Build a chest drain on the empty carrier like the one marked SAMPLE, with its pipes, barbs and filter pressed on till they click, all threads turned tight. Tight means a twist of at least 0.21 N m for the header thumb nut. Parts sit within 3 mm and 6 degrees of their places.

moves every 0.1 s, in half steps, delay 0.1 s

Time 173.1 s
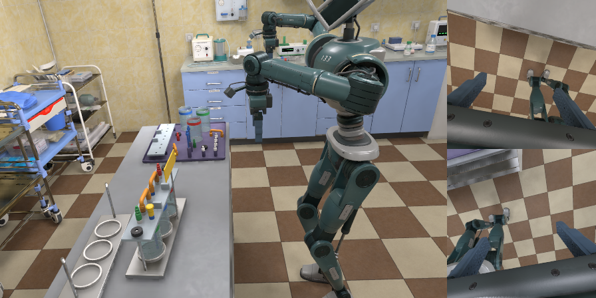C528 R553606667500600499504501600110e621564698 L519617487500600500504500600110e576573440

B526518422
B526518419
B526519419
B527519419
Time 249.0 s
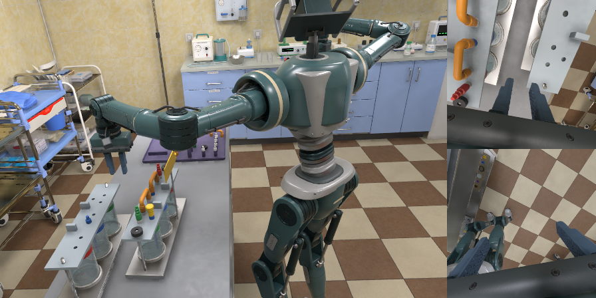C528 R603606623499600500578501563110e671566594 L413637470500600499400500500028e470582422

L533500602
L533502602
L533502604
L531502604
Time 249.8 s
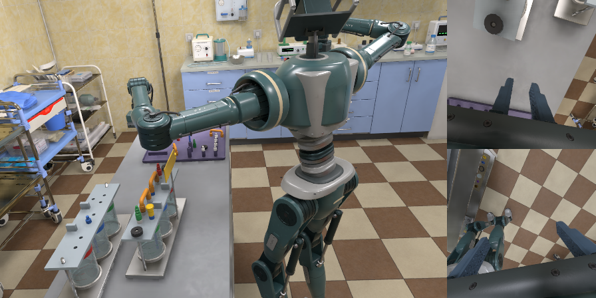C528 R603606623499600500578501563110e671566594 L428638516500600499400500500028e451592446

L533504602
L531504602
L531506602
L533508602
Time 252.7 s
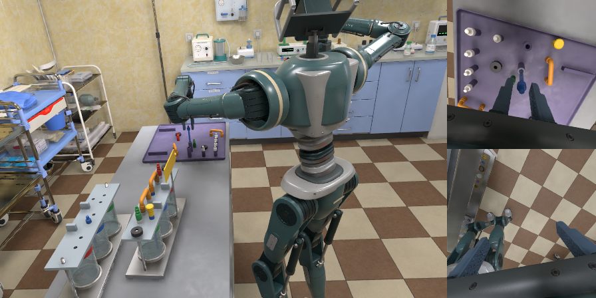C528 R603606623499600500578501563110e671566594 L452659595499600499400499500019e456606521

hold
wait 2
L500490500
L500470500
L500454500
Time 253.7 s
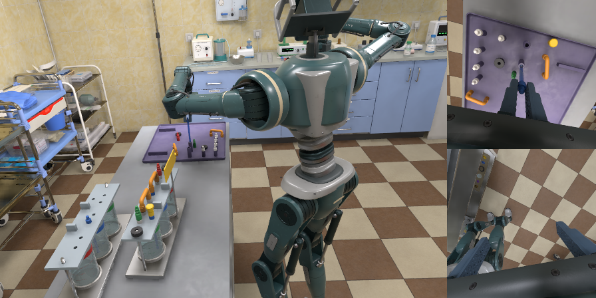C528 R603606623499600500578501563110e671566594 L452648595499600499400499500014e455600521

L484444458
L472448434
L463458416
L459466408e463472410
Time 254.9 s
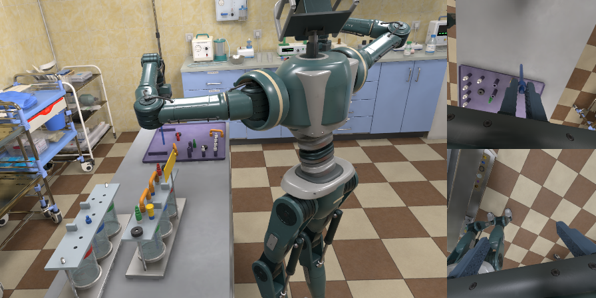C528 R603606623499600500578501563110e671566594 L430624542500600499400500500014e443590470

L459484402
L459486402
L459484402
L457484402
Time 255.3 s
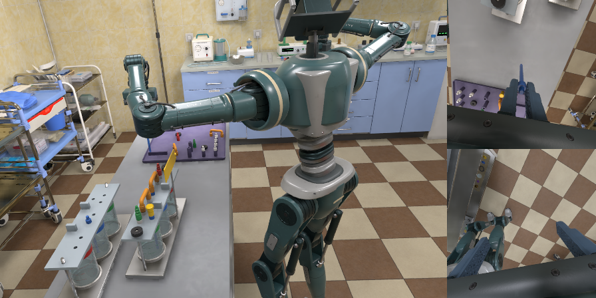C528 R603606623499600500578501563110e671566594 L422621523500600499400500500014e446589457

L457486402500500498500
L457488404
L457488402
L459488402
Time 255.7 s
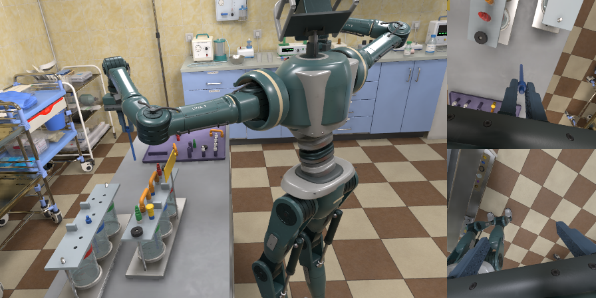C528 R603606623499600500578501563110e671566594 L411617499501600499400501500014e453587441

L459490402
L457492402
L457494402
L457500402
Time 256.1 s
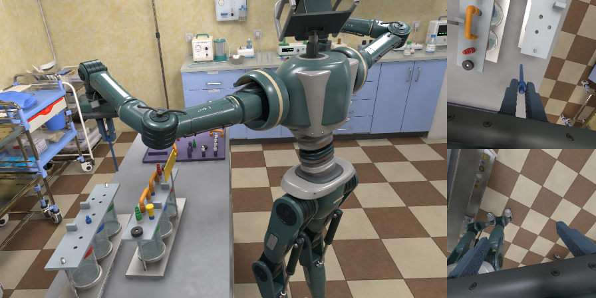C528 R603606623499600500578501563110e671566594 L402615477501600499400501500014e458586435

L457506402
L463514416500500502500
L476526442
L486524468
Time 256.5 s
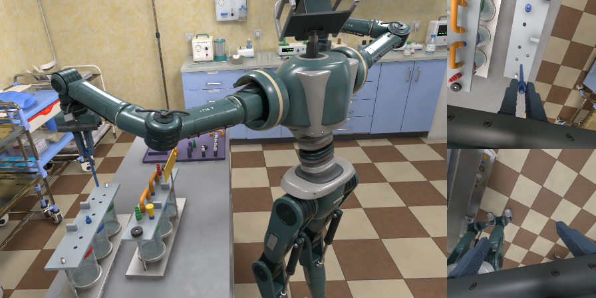C528 R603606623499600500578501563110e671566594 L394617458501600500400501500014e460586432

L494512490
hold
hold
hold
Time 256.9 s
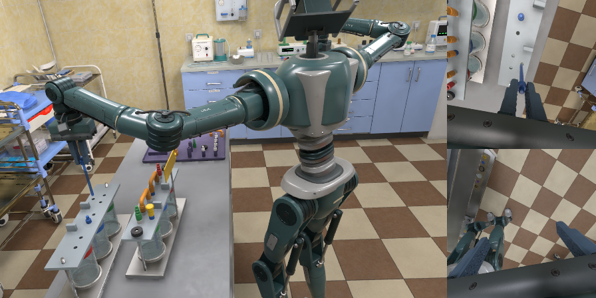C528 R603606623499600500578501563110e671566594 L393620455500600499400500500014e460586431

L500502500
L500506502
L498510502
L498512502498500500500
L500512502
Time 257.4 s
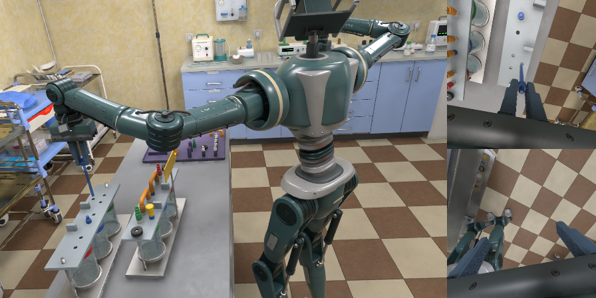C528 R603606623499600500578501563110e671566594 L393621455500600499400500500014e461586431

L500510500500500502500
L500510500
L500512500
hold
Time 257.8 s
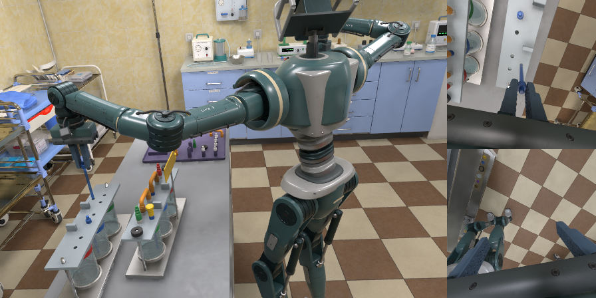C528 R603606623499600500578501563110e671566594 L393624456500600499400500500014e461586430

hold
hold
L500524500
L500548500
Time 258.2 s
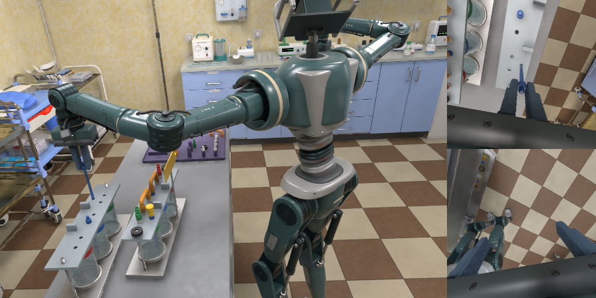C528 R603606623499600500578501563110e671565594 L393625456499600499400499500014e462586430

L500562500
L500566500
L500568500e502506496
L500568500e500508498
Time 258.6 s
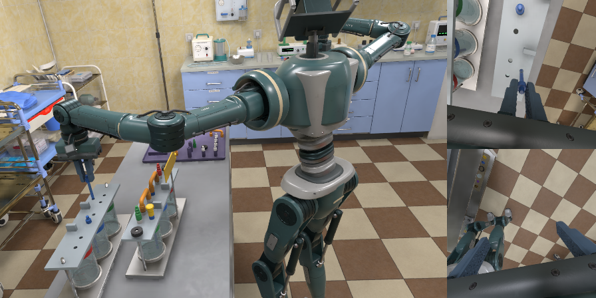C528 R603606623499600500578501563110e671566594 L393639455500600499400500500014e463586429

L498560500
L500548500
L500528500
hold
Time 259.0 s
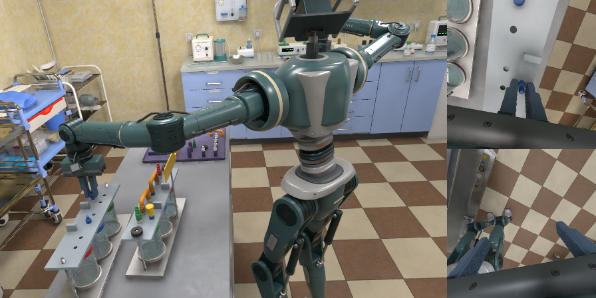C528 R603606623499600500578501563110e671566594 L393651455500600499400500500014e462587429

hold
hold
L500500500500500500514
hold
hold
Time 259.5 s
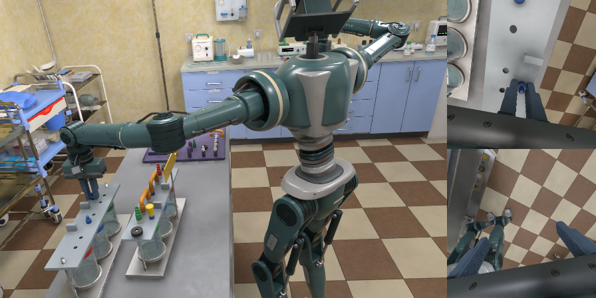C528 R603606623499600500578501563110e671566594 L393651455500600499400500500019e462587429

L500500500
L500494500
L500482500
L506464510
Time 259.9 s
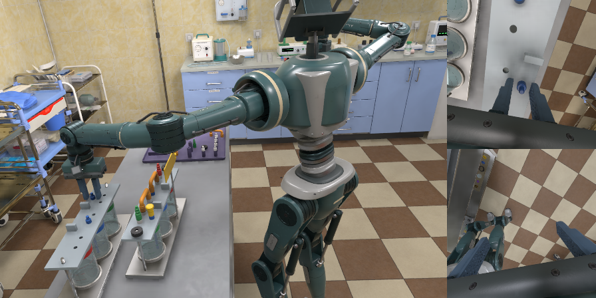C528 R603606623499600500578501563110e671566594 L393651455500600499400500500028e462587429

L516448528
L530450550
L544472574
L553494588500500498500
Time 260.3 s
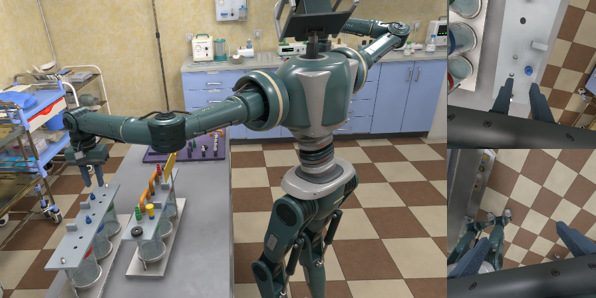C528 R603606623499600500578501563110e671566594 L396641461499600499400499500028e463586428

L557504592
L555508592
L555510592
L555512590
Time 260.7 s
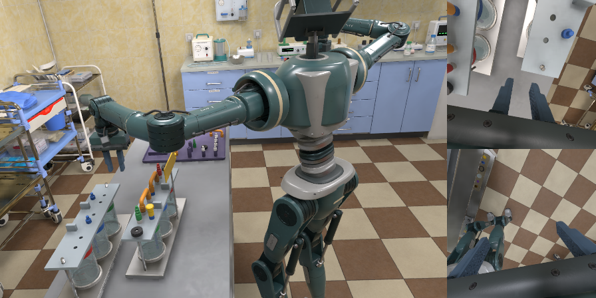C528 R603606623499600500578501563110e671566594 L408641481500600498400500500028e462586430

L555514590
L555516590
L555516590
L555518592e466512550
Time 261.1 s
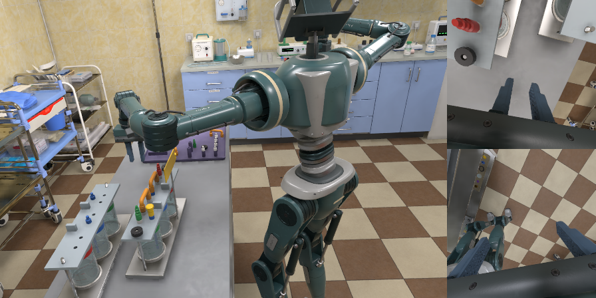C528 R603606623499600500578501563110e671566594 L420644501500600499400500500028e457589436

L555518590e466512558
L555518590e468514562
L555518588e470516568
L555518590
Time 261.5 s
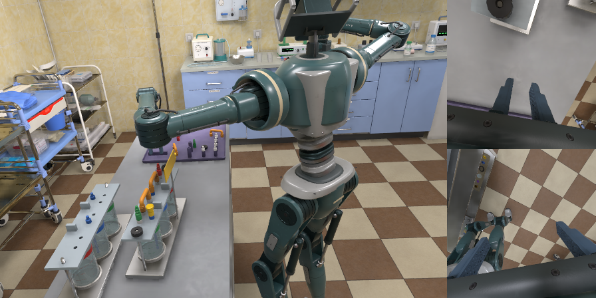C528 R603606623499600500578501563110e671566594 L432648521500600499400500500028e450592449

L553520590
L553522588
L555522588
L555522588
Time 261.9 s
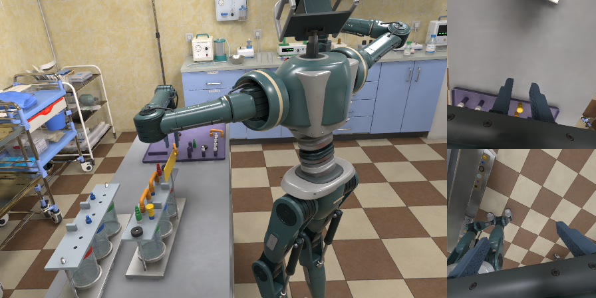C528 R603606623499600500578501563110e671566594 L444653541500600499400500500028e444597466

L555524590
L553526588500500500500
L553528588
L551534586e517514590
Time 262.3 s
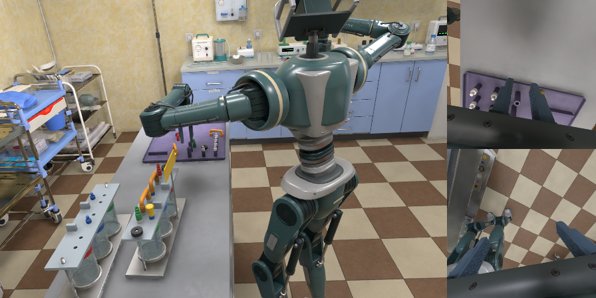C528 R603606623499600500578501563110e671566594 L457659563500600499400500500028e445603493

L549538582e523516586
L540540570
L528542548
L514532524
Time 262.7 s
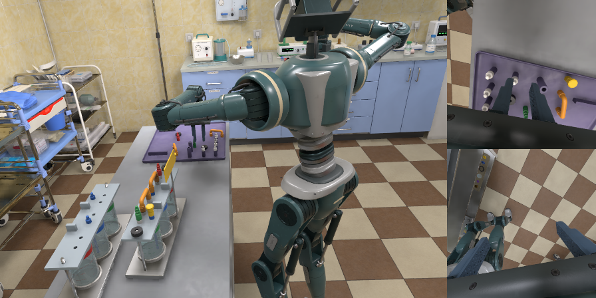C528 R603606624499600500578501563110e671566594 L467666578500600499400500500028e449606506

hold
L500502500
hold
hold
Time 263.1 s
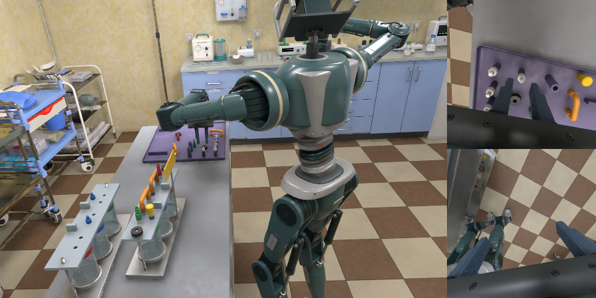C528 R603606623499600500578501563110e671566594 L468671581500600499400500500028e451608509

L500518500
L500536502
L500542502
L500536500
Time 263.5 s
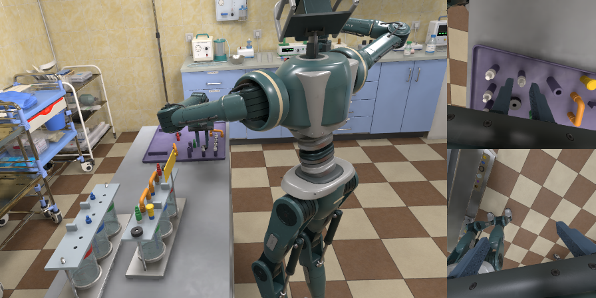C528 R603606623499600500578501563110e671566594 L468677581500600499400500500028e452611510

L500522500
hold
hold
hold
L500500500500500500482
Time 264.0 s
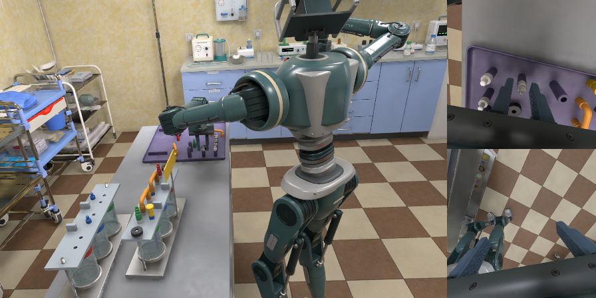C528 R603606623499600500578501563110e671566594 L468679581500600499400500500028e452612510

hold
hold
hold
hold
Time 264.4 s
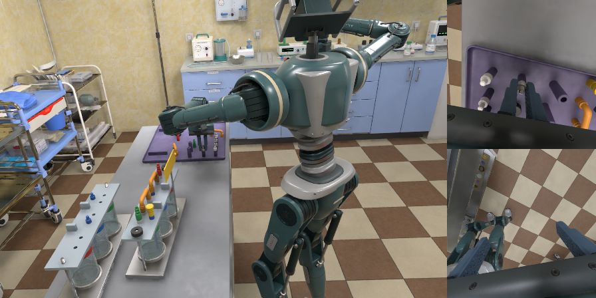C528 R603606623499600500578501563110e671566594 L468680581500600499400500500014e452612510

hold
L500488500
L500470500
L500454500
L500450498
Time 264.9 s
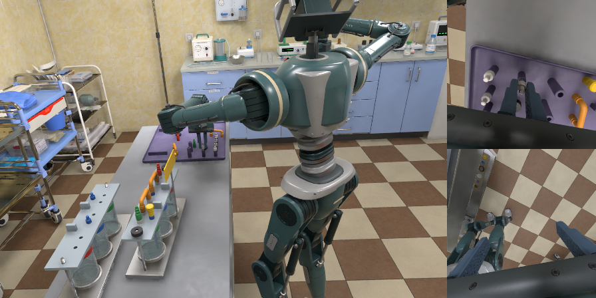C528 R603606623499600500578501563110e671566594 L468675581500600499400500500014e451611510

L490446486
L470444462
L454448438
L443456420
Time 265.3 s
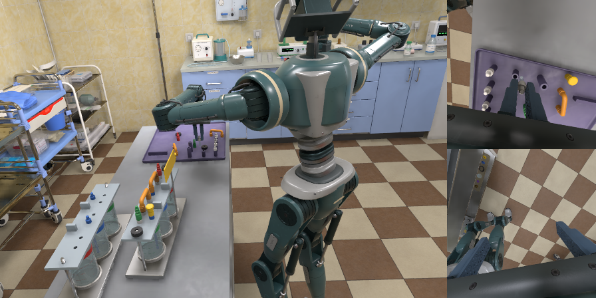C528 R603606624499600500578501563110e671566594 L464663576500600499400500500014e448605505

L439464414
L439470412
L439474410
L441474408
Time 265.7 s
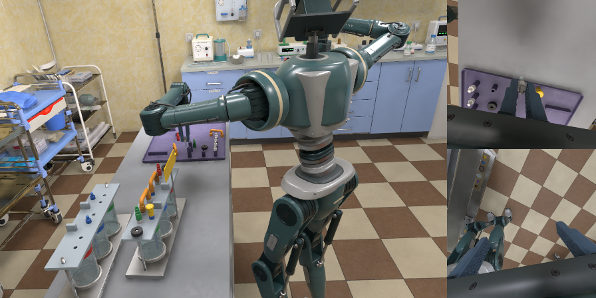C528 R603606623499600500578501563110e671566594 L451655557500600499400500500014e444600485

L443474408
L445478406
L445478404
L447480404500500498500
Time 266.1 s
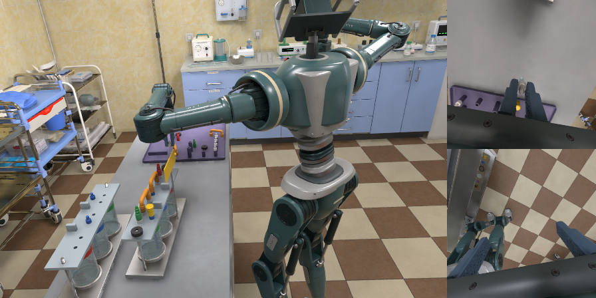C528 R603606623499600500578501563110e671566594 L437649533500600499400500500014e446595460

L449480404
L451480402
L453480400
L455482400
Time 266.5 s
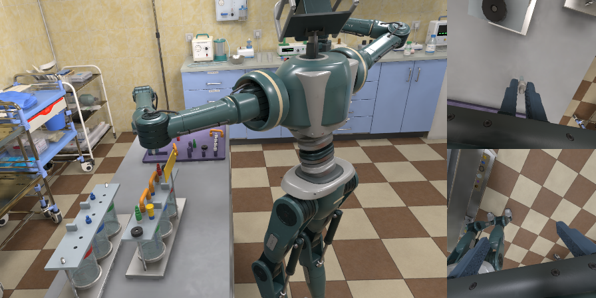C528 R603606623499600500578501563110e671566594 L428645514501600499400501500014e451592446

L457482400
L459482400
L461482398
L461482396
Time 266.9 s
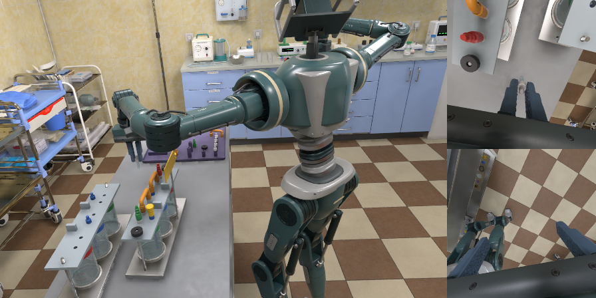C528 R603606623499600500578501563110e671566594 L418641492501600499400501500014e460587433

L463484396e540490458
L467484396500500502500e538494464
L469486394e536496468
L471486392
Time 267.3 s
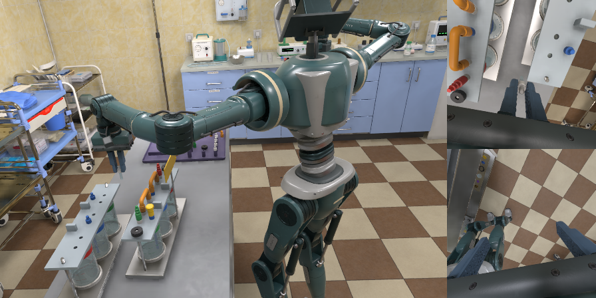C528 R603606623499600500578501563110e671566594 L411637469500600500400500500014e468585423

L473488394
L475488394
L477490392
L479492390
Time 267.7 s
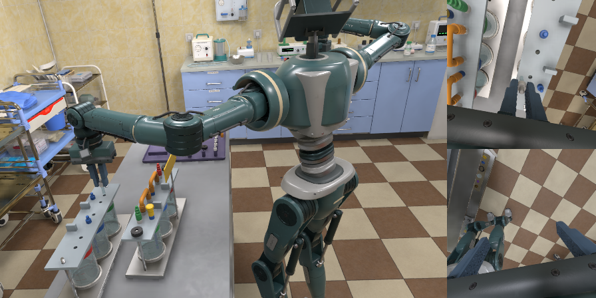C528 R603606623499600500578501563110e671566594 L405634445501600499400501500014e474583419

L481494390e508504494
L485498390
L487506390
L489516392
